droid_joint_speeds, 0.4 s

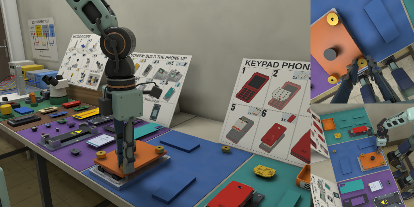R joints -42 38 -53 133 56 37 143, 376 -23 61, 0 1 -100, -29 -96 -1, 24. Torso joints 327. Base. Camera 11 -464 366, 71 65 -27, 67 -74 -3

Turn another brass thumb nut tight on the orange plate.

[0.06, -0.05, 0.08, 0.00, -0.08, -0.05, -0.30, 0.72, 0.000, 0.000, 0.000, 0.000]
